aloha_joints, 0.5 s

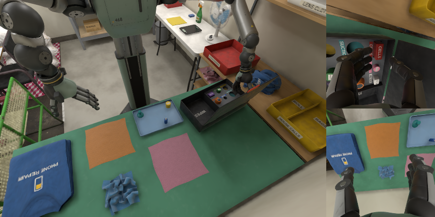R joints 134 46 -136 106 -71 24 52, 515 -323 356, 0 0 -100, 0 100 0, 126, tips 0 -75 145, 23 74 147, 0 74 147, -23 74 147. L joints 90 76 -121 86 -40 -6 -69, 534 578 119, 34 8 -94, 92 18 35, 40, tips 0 29 145, 23 -28 147, 0 -28 147, -23 -28 146. Torso joints 834. Base. Camera 955 -128 820, -55 21 -81, 35 94 0
[1.572, 1.327, -2.105, 1.497, -0.706, -0.111, -1.206, 0.32, 0.000, 0.029, 0.145, 0.023, -0.028, 0.147, 0.000, -0.028, 0.147, -0.023, -0.028, 0.146, 2.345, 0.811, -2.379, 1.855, -1.235, 0.427, 0.904, 1.00, 0.000, -0.075, 0.145, 0.023, 0.074, 0.147, 0.000, 0.074, 0.147, -0.023, 0.074, 0.147, 0.834, 0.000, 0.000, 0.000]

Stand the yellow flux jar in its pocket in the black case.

[1.595, 1.327, -2.017, 1.765, -0.935, -0.285, -0.748, 0.36, 0.000, 0.033, 0.144, 0.023, -0.031, 0.147, 0.000, -0.031, 0.146, -0.023, -0.031, 0.146, 2.344, 0.811, -2.379, 1.854, -1.235, 0.427, 0.904, 1.00, 0.000, -0.075, 0.145, 0.023, 0.074, 0.147, 0.000, 0.074, 0.147, -0.023, 0.074, 0.147, 0.834, 0.000, 0.000, 0.000]
